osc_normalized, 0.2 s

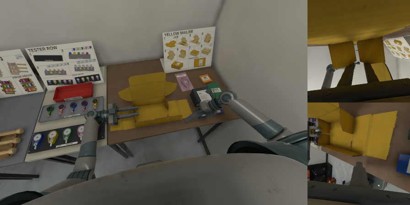R 384 -286 52, 1 64 -77, -2 -77 -64, 0. L 495 14 79, -1 -100 -8, 100 -1 0, 32. Base. Head -12 58. Camera 117 -16 763, 52 -11 -85, -21 -98 0

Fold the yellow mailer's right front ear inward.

[0.001, 0.000, -0.003, 0.000, 0.000, 0.000, 1.00, 0.000, 0.000, 0.000, 0.000, 0.000, 0.000, 0.47, 0.000, 0.000, 0.000, 0.000, 0.000]
